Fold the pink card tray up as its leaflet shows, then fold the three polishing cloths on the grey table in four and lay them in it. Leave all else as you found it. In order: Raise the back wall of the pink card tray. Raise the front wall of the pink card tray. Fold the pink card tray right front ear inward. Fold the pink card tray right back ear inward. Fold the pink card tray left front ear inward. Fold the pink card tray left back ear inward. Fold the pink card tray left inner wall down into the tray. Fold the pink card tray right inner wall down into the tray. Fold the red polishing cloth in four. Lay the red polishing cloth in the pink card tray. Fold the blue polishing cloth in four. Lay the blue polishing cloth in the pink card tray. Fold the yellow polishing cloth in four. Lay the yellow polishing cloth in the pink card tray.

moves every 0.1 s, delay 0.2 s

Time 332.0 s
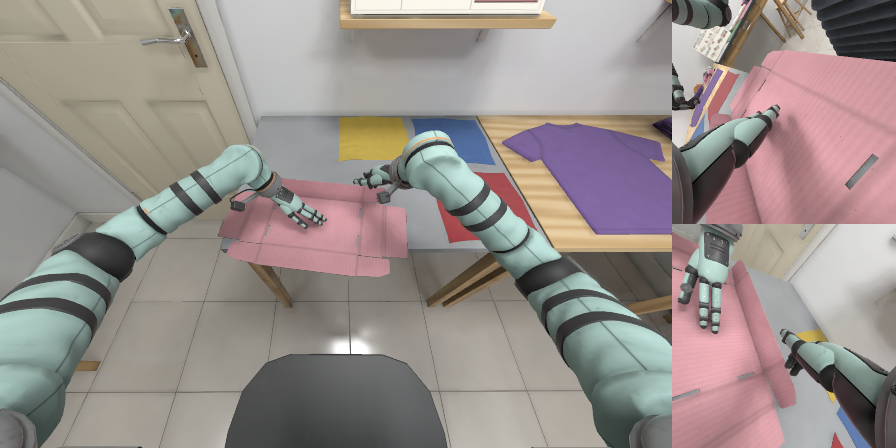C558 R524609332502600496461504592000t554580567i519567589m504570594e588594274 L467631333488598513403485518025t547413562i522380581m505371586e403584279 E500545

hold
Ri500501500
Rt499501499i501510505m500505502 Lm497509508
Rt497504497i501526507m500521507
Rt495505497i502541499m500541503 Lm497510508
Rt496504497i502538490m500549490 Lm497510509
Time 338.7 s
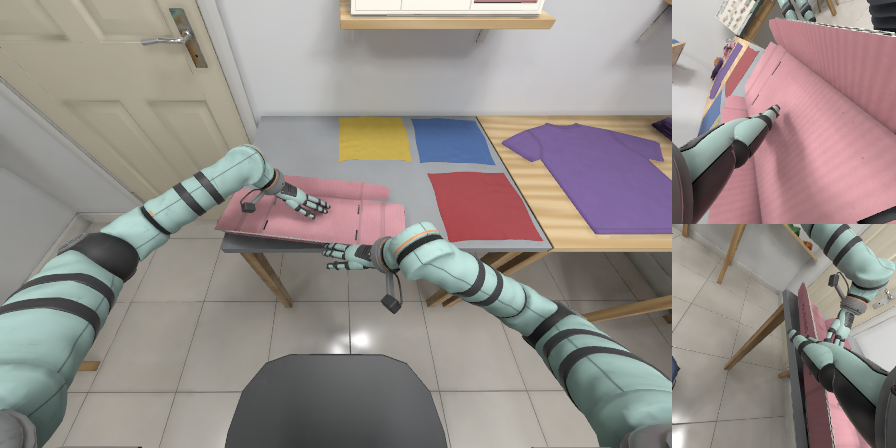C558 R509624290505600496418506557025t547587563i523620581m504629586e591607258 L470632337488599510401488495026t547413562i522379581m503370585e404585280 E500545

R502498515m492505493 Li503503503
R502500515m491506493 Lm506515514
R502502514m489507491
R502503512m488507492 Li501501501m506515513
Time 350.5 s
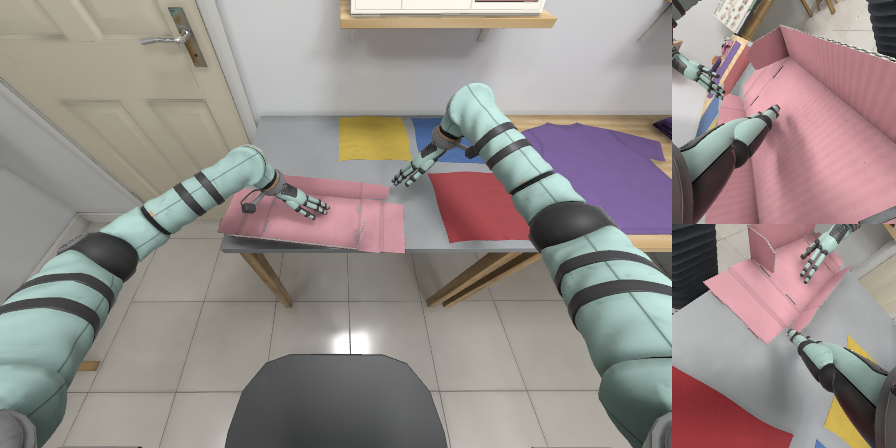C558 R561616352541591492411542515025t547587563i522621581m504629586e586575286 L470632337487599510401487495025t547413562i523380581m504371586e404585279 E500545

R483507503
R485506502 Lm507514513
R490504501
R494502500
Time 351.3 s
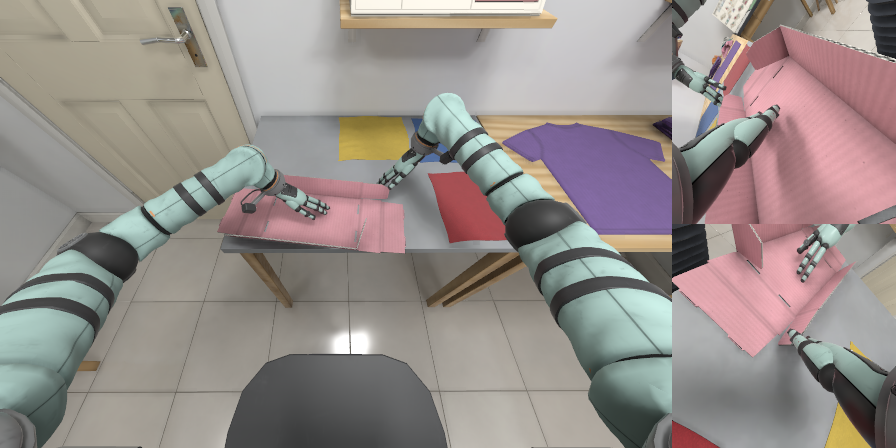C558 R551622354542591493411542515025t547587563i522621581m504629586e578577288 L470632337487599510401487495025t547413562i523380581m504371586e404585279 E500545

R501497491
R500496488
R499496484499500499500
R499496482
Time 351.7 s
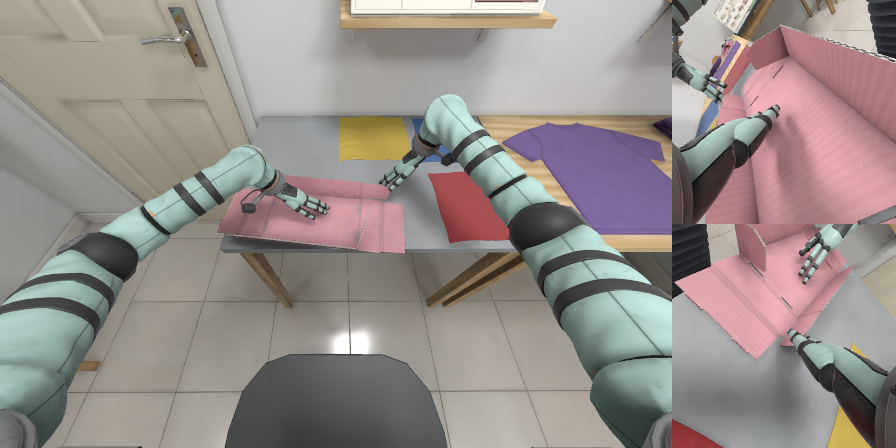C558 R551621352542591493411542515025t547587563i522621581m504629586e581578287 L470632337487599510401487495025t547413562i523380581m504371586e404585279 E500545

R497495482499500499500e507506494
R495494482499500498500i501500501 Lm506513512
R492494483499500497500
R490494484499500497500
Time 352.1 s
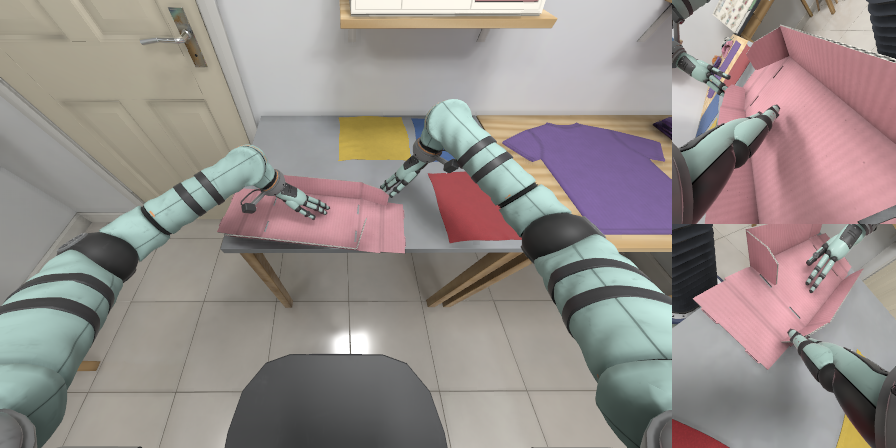C558 R551620345543590493411544515025t547587563i522621581m504629586e586580283 L470632337487599510401487495025t547413562i523380581m504371586e404585279 E500545

R489494486499500497500i502500499
R488493487499500498500i502500500
R486493487i502500499
R485494488499500499500 Lm507514512
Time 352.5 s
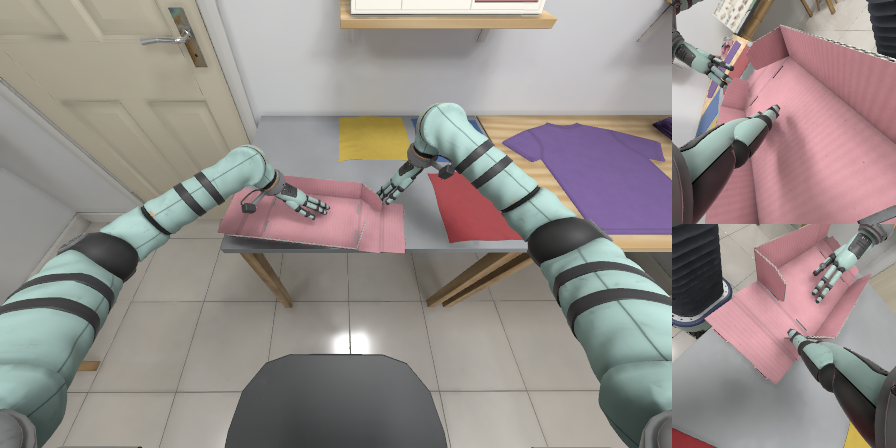C558 R547618338547588492414548515025t547587563i522620582m504629586e588580283 L470632337487599510401487495025t547413562i523380581m504371586e404585279 E500545

R484495489i501501499
R484496491i501501499
R483497493
R482497494i499500500
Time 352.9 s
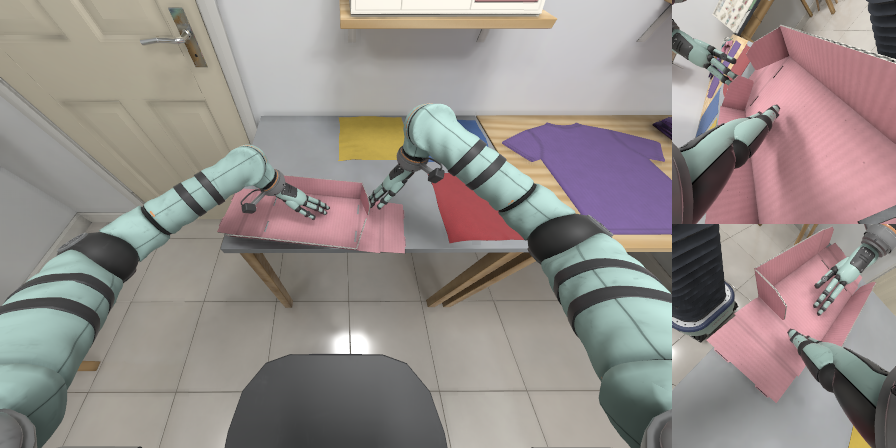C558 R540615333549587492415550515025t547587563i523620582m504629586e587579284 L470632337487599510401487495025t547413562i523380581m504371586e404585279 E500545

R482499498
R482500502500500502500
R484502506501500503500e483507503 Lm507513512
R486504508501499503500m500501498
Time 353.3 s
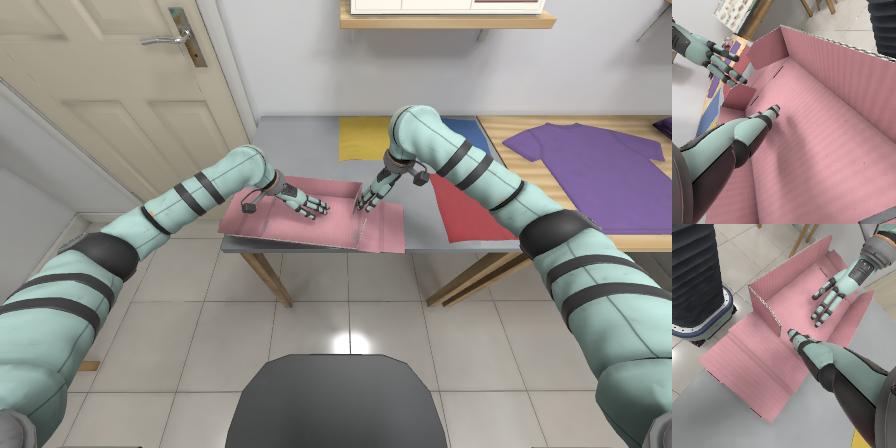C558 R532615331549587491415550514025t547587563i523621581m503628587e583579286 L470632337487599510401487495025t547413562i523380581m504371586e404585279 E500545

R489505509501499503500
R492504508501500503500
R495502506m500501500
R497501504501500502500
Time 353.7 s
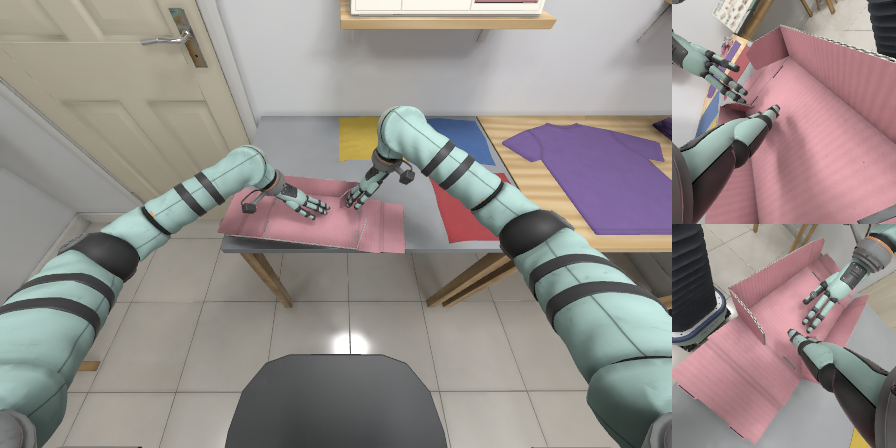C558 R526617335545589492412546514025t547587563i523621581m504628586e577581287 L470632337486599510401487495025t547413562i523380581m504371585e404585279 E500545

Rm500501499
Rm499499500
R501499499500500500500m499498502
Rm499502497
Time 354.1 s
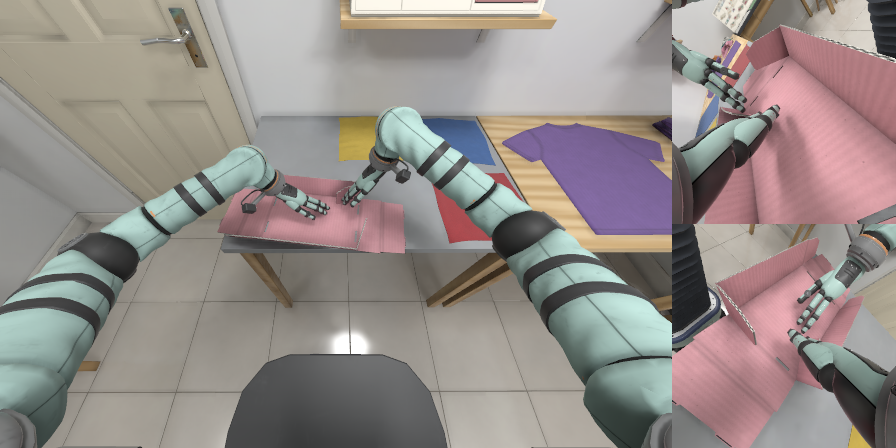C558 R525618337543590493411544515025t547587563i523621581m504629586e575582287 L470632337486599510401487495025t547413562i523380581m504371585e404585279 E500545

hold
R500499500m499504494
R500498499m499504494
R501498498m499504494
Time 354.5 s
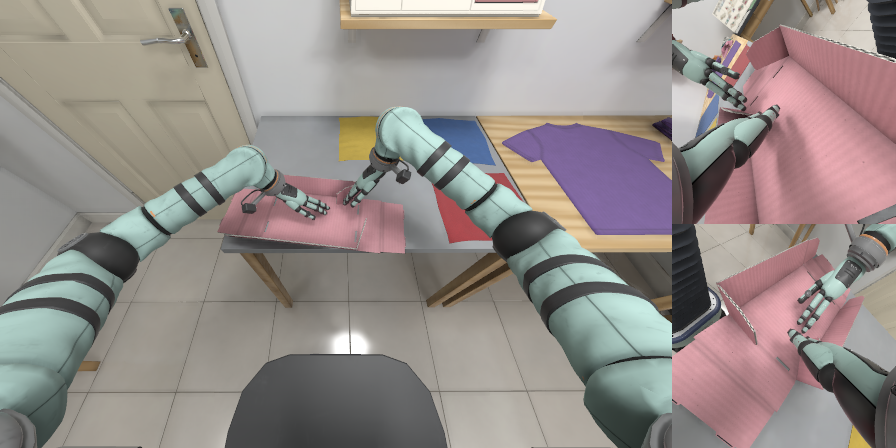C558 R525618337543590493411544515024t547587563i523621581m504626589e575582287 L470632337486599510401487495025t547413562i523380581m504371585e404585279 E500545

R503497496500500499500m500503494
R504496493500500498500m500503494 L500505498499501504500
R507495491m500503494 L500504498
R511494491499500498500m500502494 L500502498500501504500m506514512
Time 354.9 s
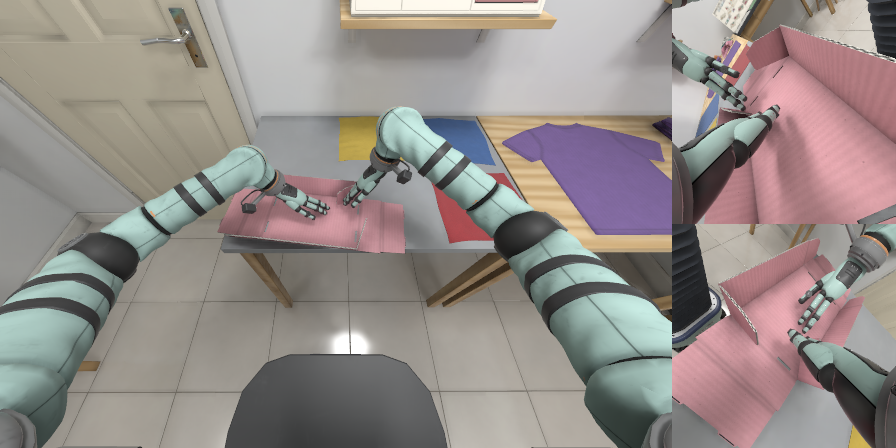C558 R525618336544590493412544515025t547587563i523621581m503628587e576582287 L470632337487599510401487495025t547413562i523380581m504371585e404585279 E500545

R515493492m500502494 L500501498500501503500
R518493493m500500498 L500499499
R521493495m500500501 L499497499499501503500
R522494501m500501500 L499496498500501502500m503510508
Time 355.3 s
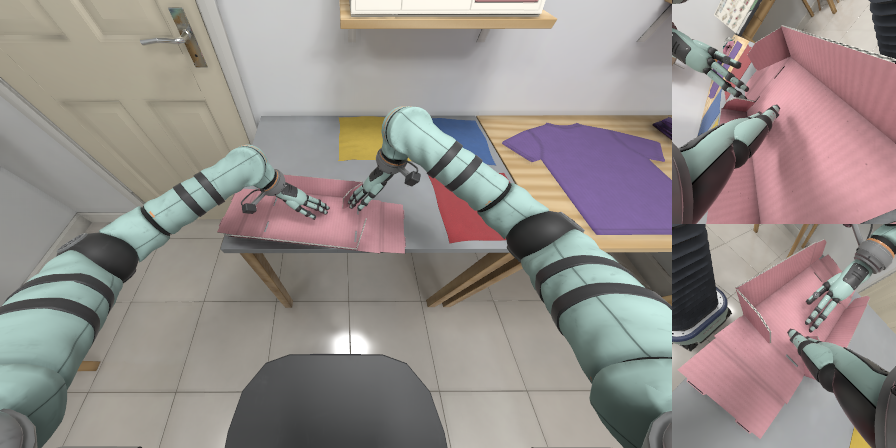C558 R530616332546589493413547514026t547587563i523621581m504629583e581581285 L470632337488599511401488494024t547413562i523380581m505374588e404585279 E500545

R519493504m500499502 L499494498m502509507
R514491504500500501500m500499502 L497493499499500502500m502506504
R506485499501500502500 L494490499498500503500m500503502
R498478489501500503500m500499502e506495499 L488487497498501504500m499500500
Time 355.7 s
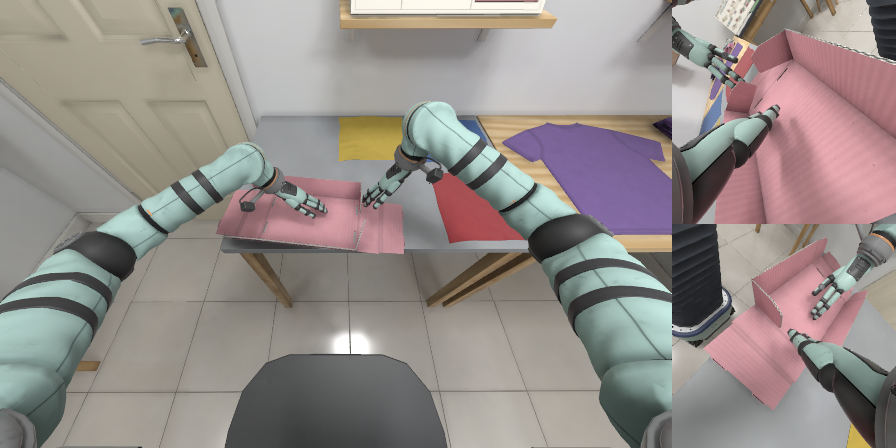C558 R539613332546589492413546514026t547587563i523621581m504630583e588579283 L470630336487599511401488495020t547413562i523380581m509382595e403584279 E500545

R491478484501500505500 L481484496498502505500m495492494
R487487488501500505500 L474482495498502505500m495490493
R481496494502500505500 L471481495498501505500m496491492
R473504498503499505500 L470481494497501505500m498494493
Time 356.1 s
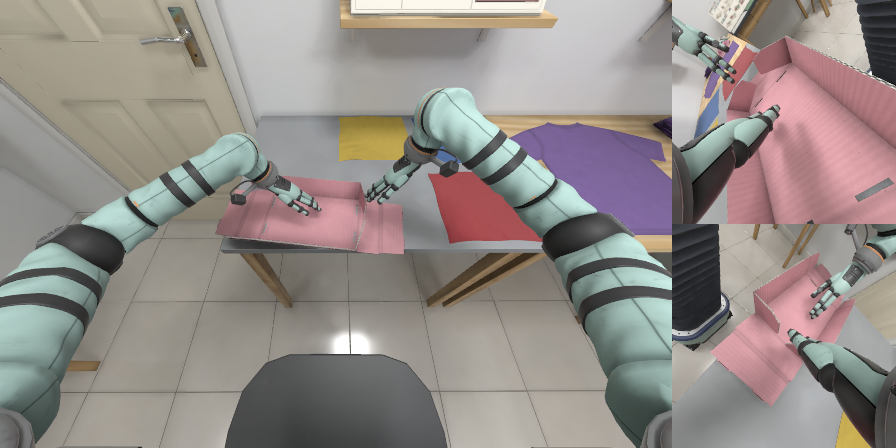C558 R538606329541591494410542515025t547587563i523621581m504629586e591576282 L464625336482598508402482497019t547413562i523380581m508382596e400579280 E500545

R467509501503499505500 L471482493497501505500
R465511502504499505500 L474484493498501504500e488490495
R466512502504499504500 L476484492498501504500
R470513502503499503500 L477484490498500504500
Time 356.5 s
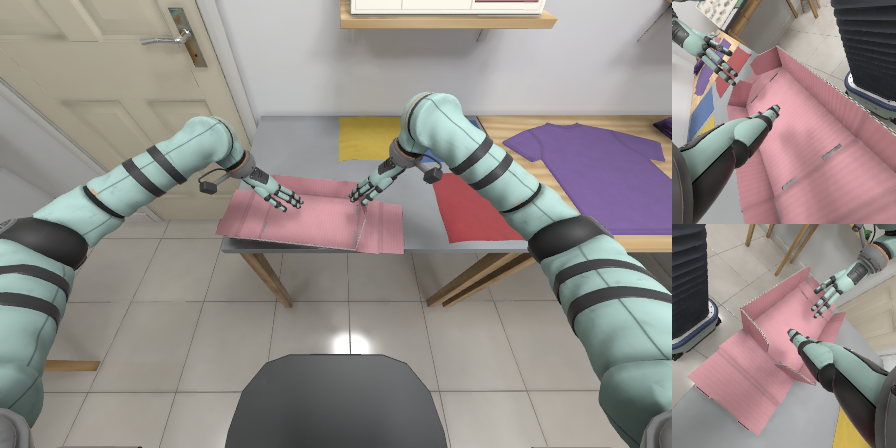C558 R527607328534594498407534516025t547587563i523621581m504629586e586580283 L452617333475597506403475499024t547413562i523380581m504372586e393572278 E500545

R474515501503499503500e476517498 L477485489498500504500m500500501
R476519501 L478486488498501504500
R477520501502500502500 L478486488498501504500m499500500
R480521501502500502500 L478486488498500504500
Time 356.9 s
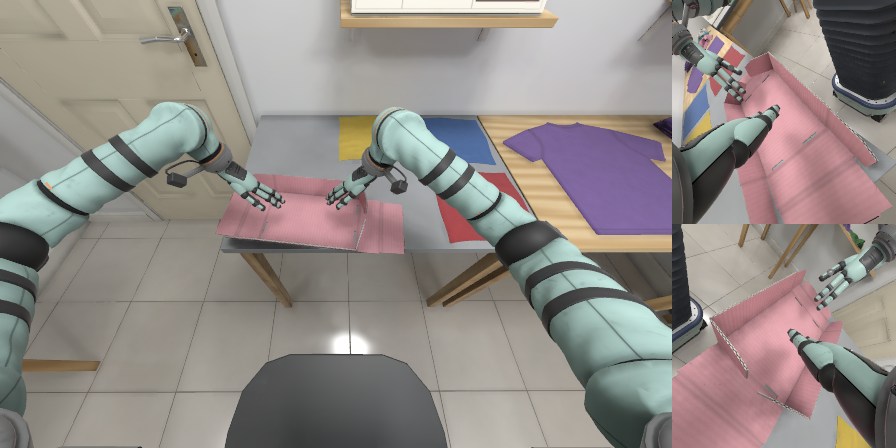C558 R513613330530595502406529516025t547587563i523621581m504629586e576586284 L441610329470595504405470501025t547413562i523380581m504371585e387566274 E500545

R485520500502499501500 L481488488499500503500
R491516500502499501500 L484490489499500502500m500499500
R496513499502500501500 L488492491499500502500
R499511499 L493494494499500502500
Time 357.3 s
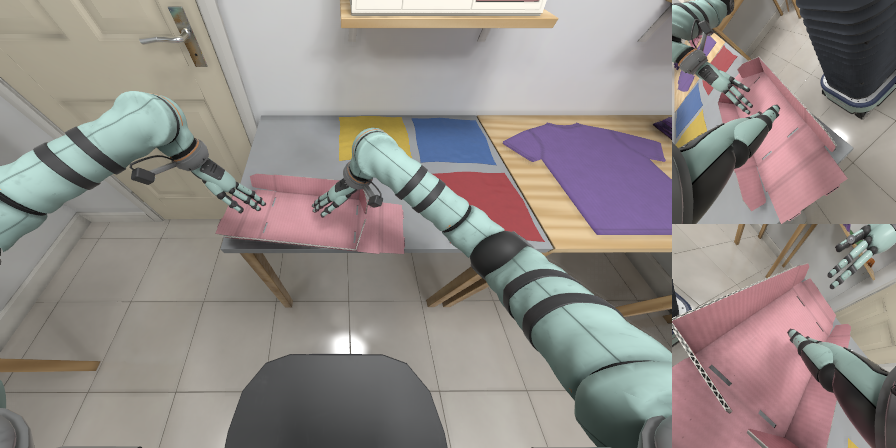C558 R504623331528596504405527516025t547587563i523621581m504629586e569592282 L431605325465594503406465502025t547413562i523380581m503372586e381561269 E500545

R501508499 L497496496m501500500
R501505499 Lm500499499
R501504499
R501503499
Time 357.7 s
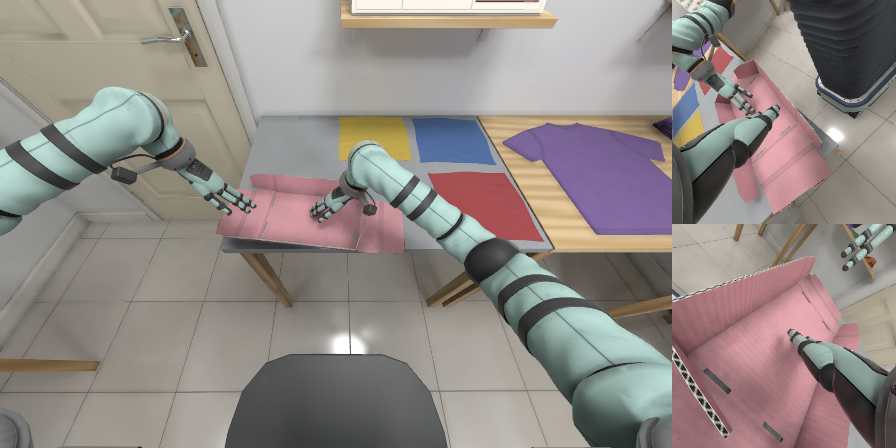C558 R503628331527596506405526516025t547587563i523621581m504629586e567594281 L427603322463593502407463502025t547413562i523380581m503371585e378558267 E500545

R501503499
hold
Rm501498502
hold
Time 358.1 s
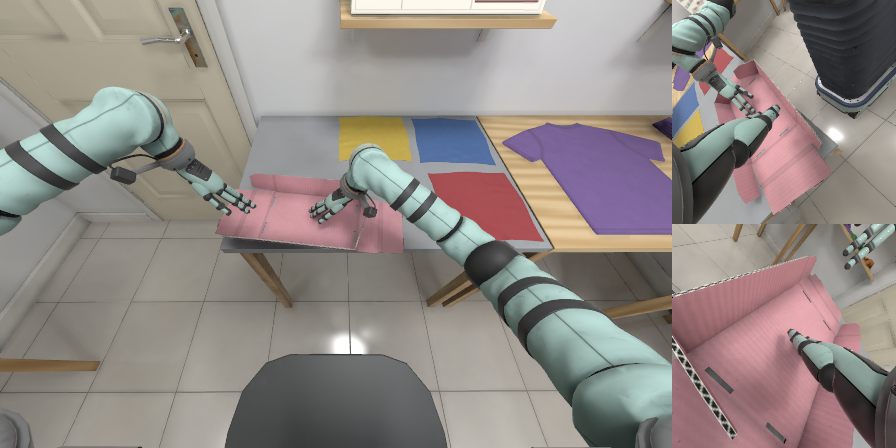C558 R503629331526596506404525516026t547587563i523621581m503631584e567595280 L427603322463593501407463502026t547413562i523380581m503370584e378558267 E500545

Rm501497503
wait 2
R501501497m502497504 L499499495
R501501495 L496499490
R501501492 L493500484500499500500
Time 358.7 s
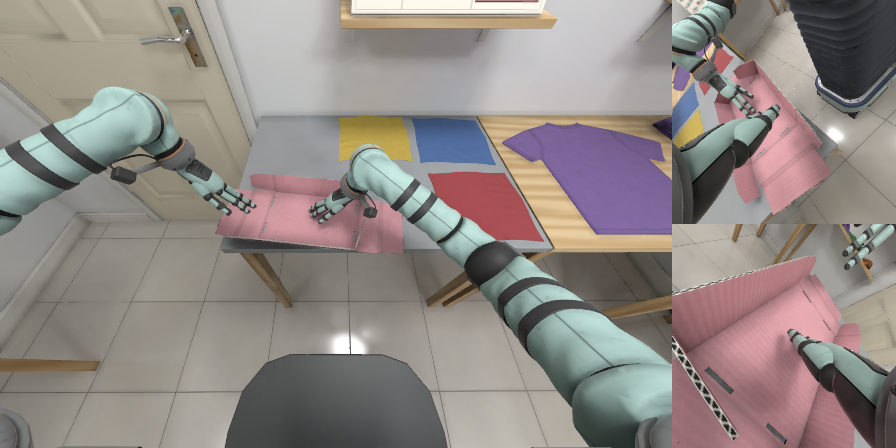C558 R503630331526596506404524516026t547587563i523621581m503630583e568595280 L427603322463593501407463502026t547413562i523380581m503370584e378558267 E500545

R501501490m504496505 L492501480500498500500
R501501489m504495506 L491501477
R501501489m504494507 L490501477499499500500
R501501488m504493508 L490501477499498500500
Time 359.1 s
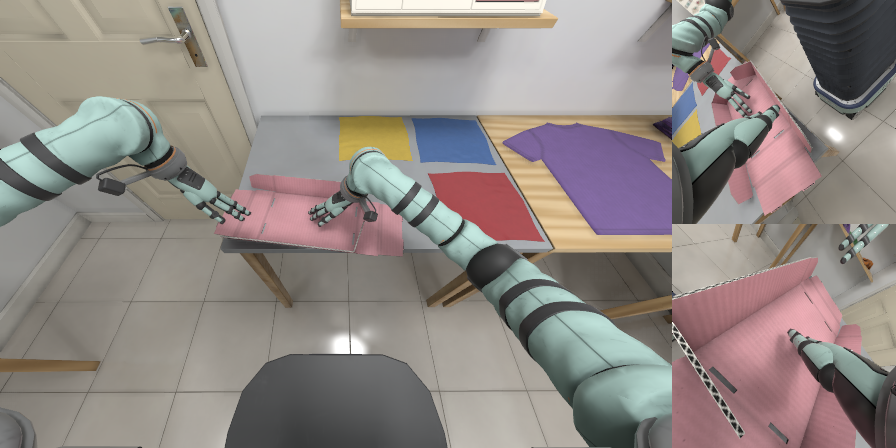C558 R503630329526596507404524517026t547587563i523621581m502631582e569596279 L424604316463593501407463501026t547413562i523380581m503370584e374556261 E500545

R501501488m505493508 L491501477
R501501489m505493508 L491501477500498500500
R501501489m505493508 L490501477
R502502491499499498500m505493508 L490501477499499500500
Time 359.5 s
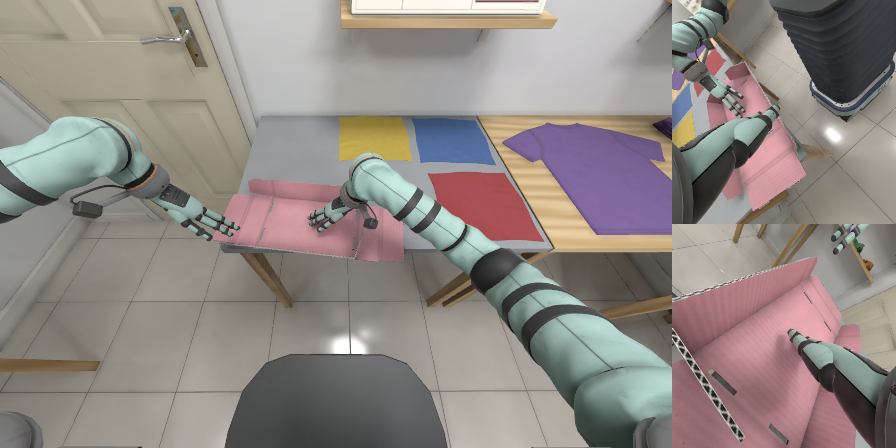C558 R502630324526596507404524517026t547587563i523621581m502630584e571598278 L420605306463593500407463499026t547413562i523380581m503370584e369552252 E500545

R502502493 L491501478499498500500
R502504497m505494507 L493501483
R501505500m506494506 L495500489
R501505500 L498499494
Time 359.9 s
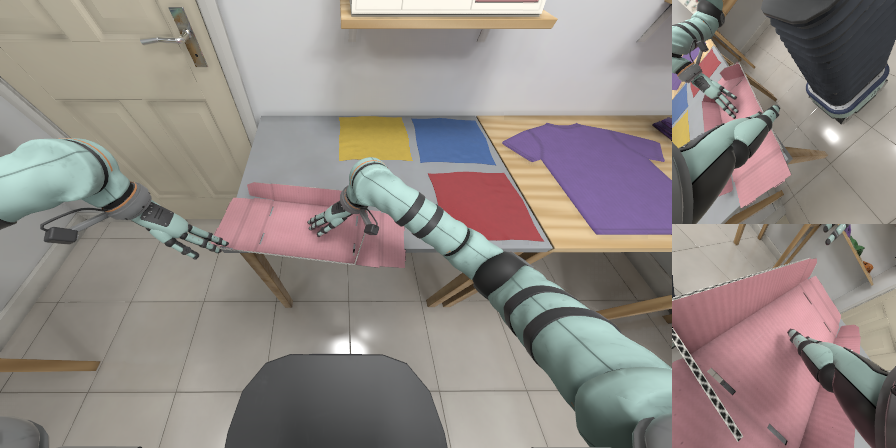C558 R502630321525597507404524517026t547587563i523621581m503630585e572599277 L415606297463593499407463497026t547413562i523380581m503370584e366545242 E500545

Rm506493507
Rm505492508
Rm505491509
Rm505491509
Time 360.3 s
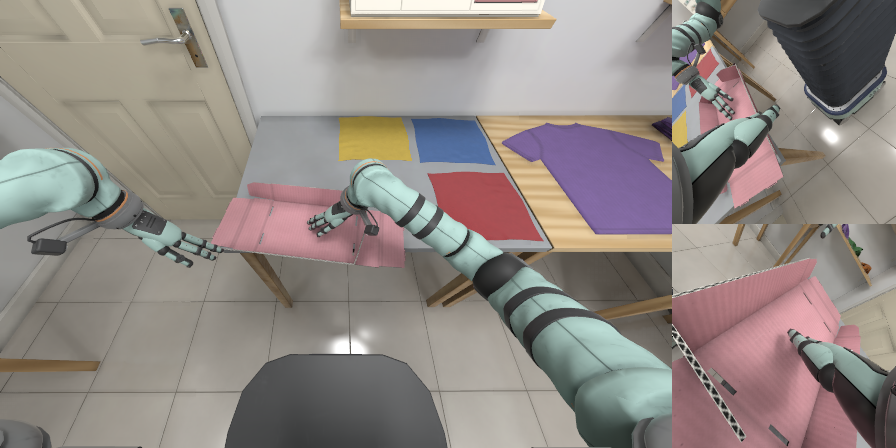C558 R502630322524597507404523517026t547587563i523621581m504631583e572599276 L413606294463593499407463497026t547413562i523380581m503370584e365543240 E500545

Rm505491509
Rm505491509 L500501500
Rm505490509 L499504500
Rm505490510 L497510501500501501500
L496517502500502501500
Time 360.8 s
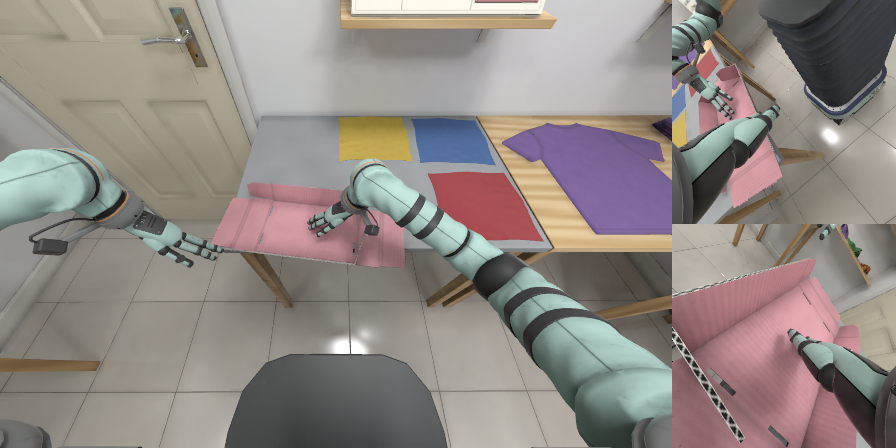C558 R502630322524597507404522517026t547587563i523621581m504630584e572599276 L413608294463593498407463497026t547413562i523380581m503370584e365543240 E500545

Rm505490510 L496521504500503500500
L495524506501503501500
Rm505490510 L495522508501503501500
L497516510500504501500
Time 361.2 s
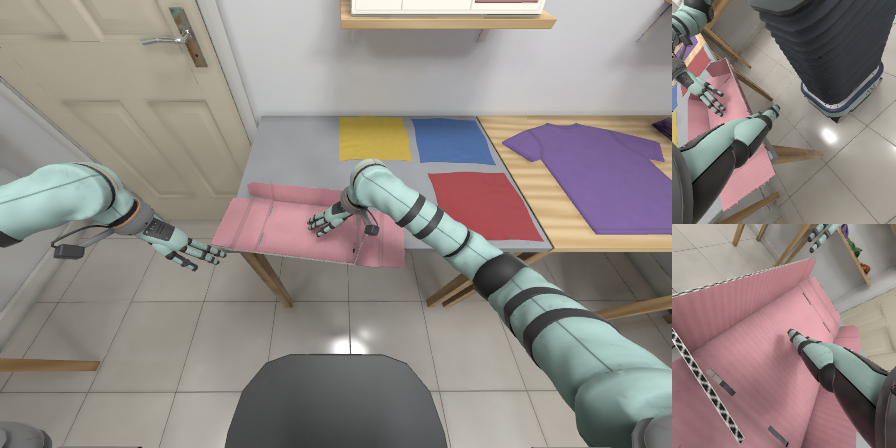C558 R502630322524597507404522517026t547587563i523621581m504629584e572599276 L411616296462593500407462500026t547413562i523380581m503370584e365548241 E500545

Rm505489511 L499508512500504502500
L501499515
L503494517501501502500
L504492519501501503500
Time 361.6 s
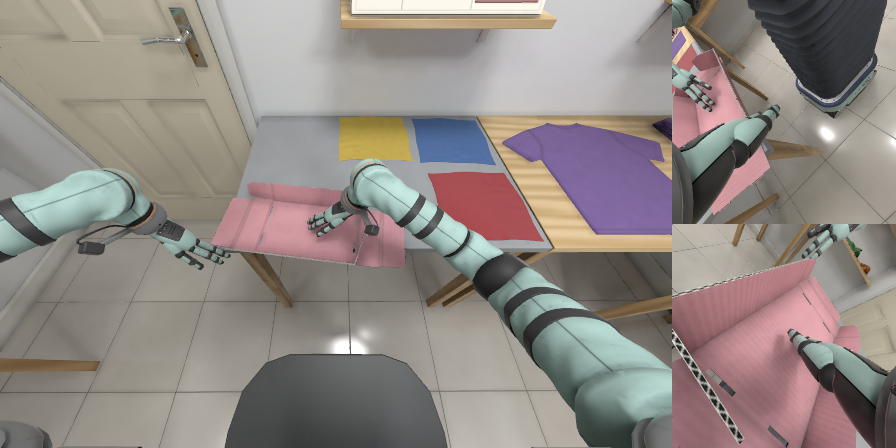C558 R502630322524597507404522517025t547587563i523621581m504629585e572599276 L410622301461592501408461504026t547413562i523380581m503370584e366556244 E500545

L505491520500501502500m500501501
Rm505489511 L507492519500502501500
L510493517m500501501
L512493516501502500500m499500499
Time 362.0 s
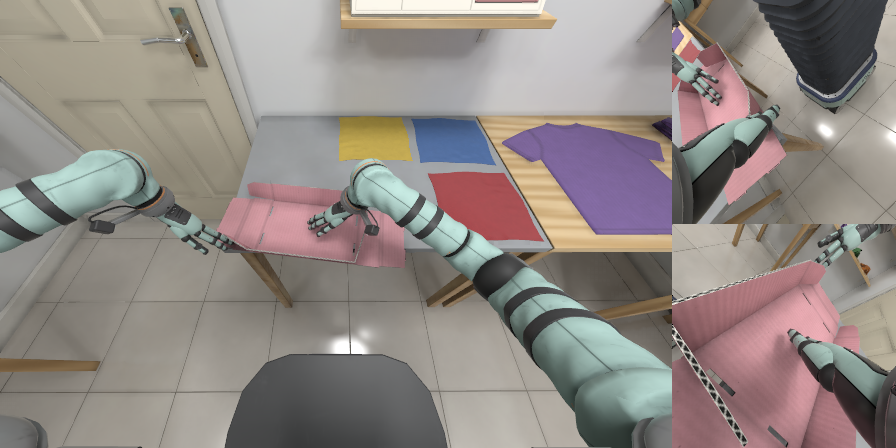C558 R502630322524597507404522517025t547587563i523621581m504629585e572599276 L411619309458591502409458506025t547413562i523380581m504371585e369559251 E500545

L513493514501502500500m499500499
L515494512500502500500m499500499
L518495510m499500500
L519496508501501500500m499499499
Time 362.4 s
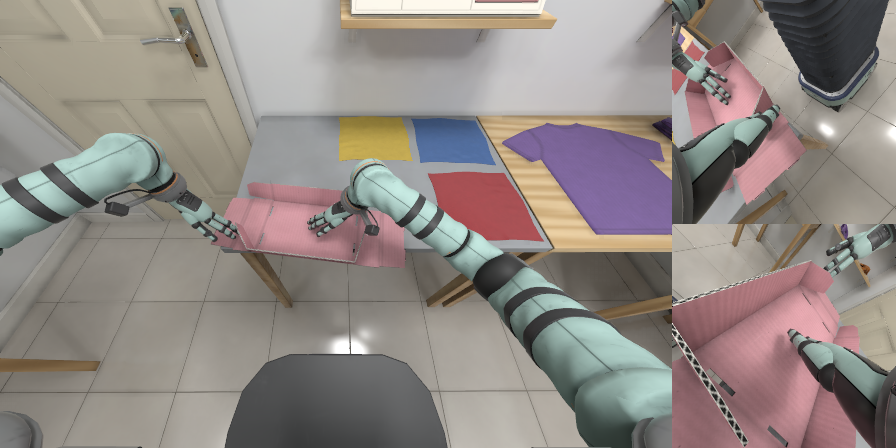C558 R502630322523597507404522517025t547587563i523621581m504629585e572599276 L417617317458591504410458509024t547413562i523380581m504372586e374562260 E500545

Rm504488511 L520497506m498499499
L521498504
L521499502
L521499499
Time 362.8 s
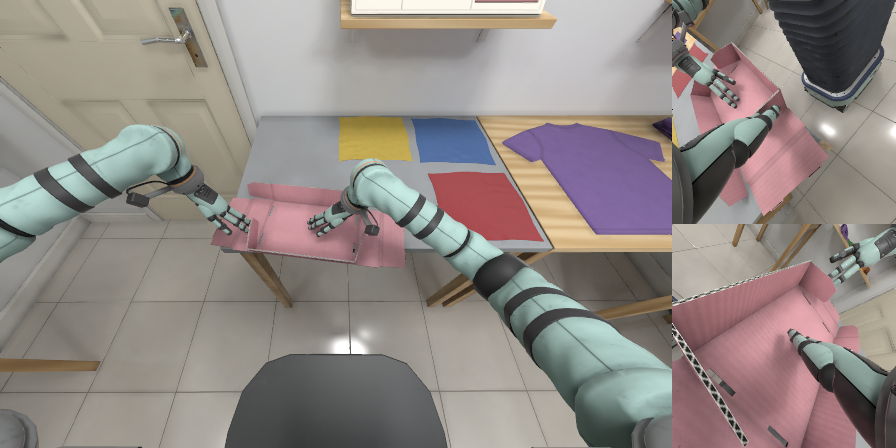C558 R502630322523597507404522517025t547587563i523621581m504629585e572599276 L425616320458591505410458510024t547413562i523380581m503372586e377563265 E500545

L521500496m500499499
L519502494
L516502493i499500500m501500500
L512502492
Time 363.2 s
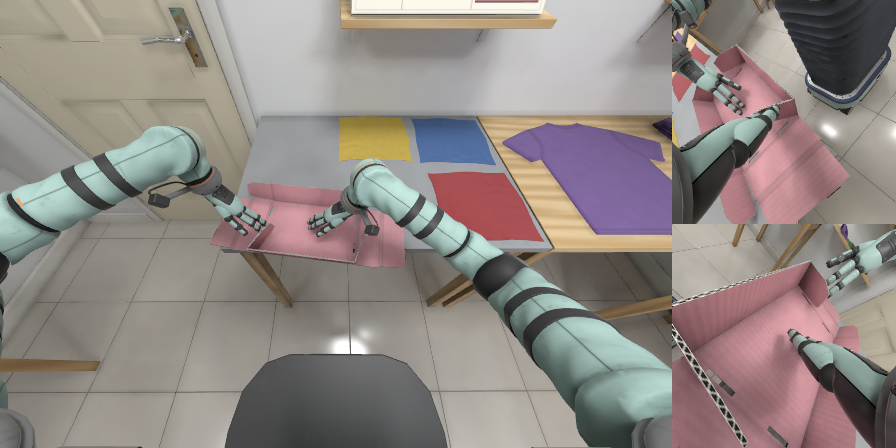C558 R502630322523597507404522517025t547587563i523621581m504629585e572599276 L433616319458591505410458510024t547413562i523380582m503371585e381565269 E500545

L508502492
L505501494i500499499
L503500497i501499499
Li501499500
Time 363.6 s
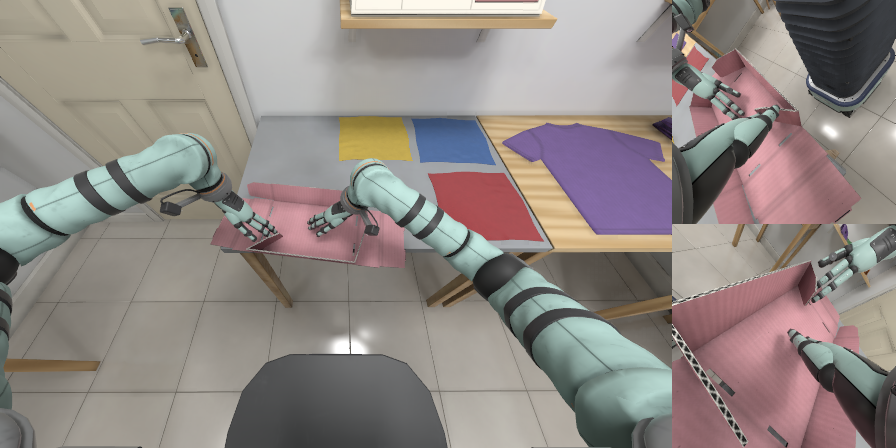C558 R502630322523597507404522517025t547587563i523621581m504629585e572599276 L438618316458591505410458510024t547413562i522381582m503372586e382566270 E500545

Li501499500
Rm504488511 Li501499499
hold
hold
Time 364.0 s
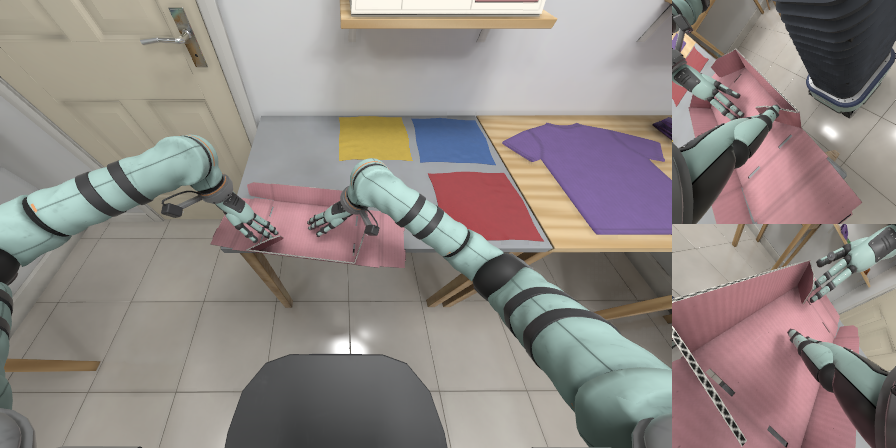C558 R502630322523597507404522517025t547587563i523621581m504629585e572599276 L438618315458591505410458510025t547413562i522379582m503372586e382566270 E500545

L499498501i501500499
L497496503i501499498
Rm505488512 L494495506
L491494507
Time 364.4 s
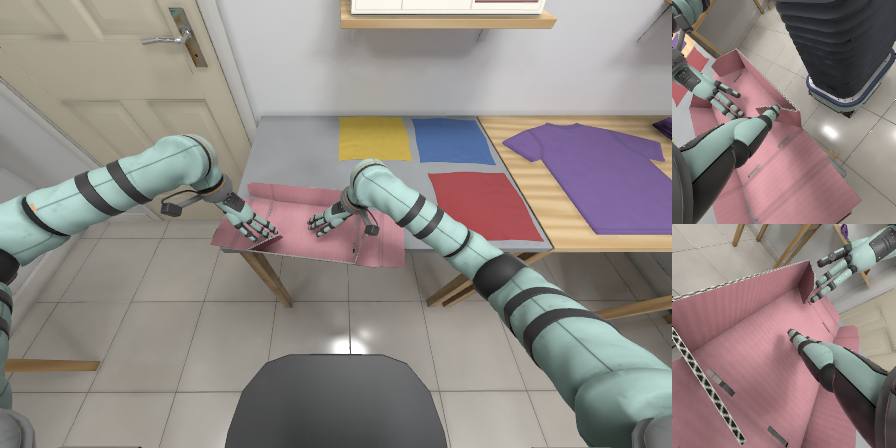C558 R502630322523597507404522517025t547587563i523621581m504629585e572599276 L438618316458591505410458510024t547413562i522381583m503372586e382566270 E500545

L486493506
Rm504489511 L481493504i501497495
Rm504490510 L479495502i500497497
L478497499e493500491
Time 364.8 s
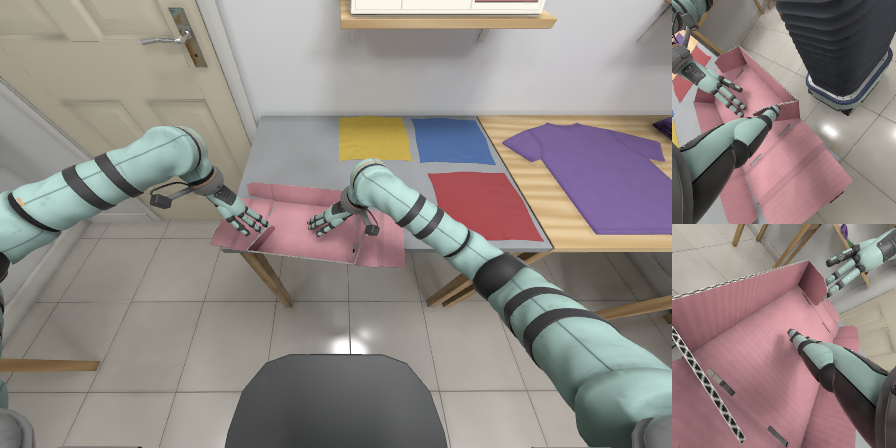C558 R502630322523597507404522517025t547587563i523621581m504629586e572599276 L433615319458591505410458510024t547413562i523381584m503372586e381565269 E500545

L478498495
L478499494
L480499497500499500500
L482500504499498500500
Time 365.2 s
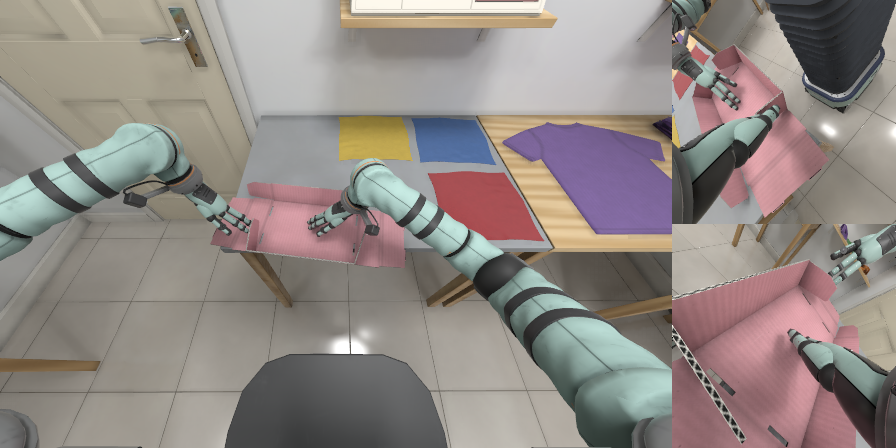C558 R502630322523597507404522517025t547587563i523621581m504629585e572599276 L423615318459591505410458510025t547413562i523378580m503372586e377563264 E500545

L485499515499496500500i500501500
L488499526500495499500
L490499533501495499500i500501501
L492500537501495499500
